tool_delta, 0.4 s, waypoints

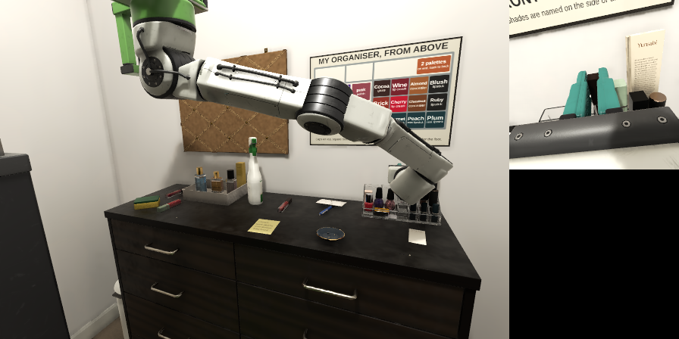R 483 202 828, 44 0 90, 90 -1 -44, 15. Base. Camera 361, -1 22 98, 100 5 0

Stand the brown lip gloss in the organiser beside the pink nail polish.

R500500500500500500515 B500500500
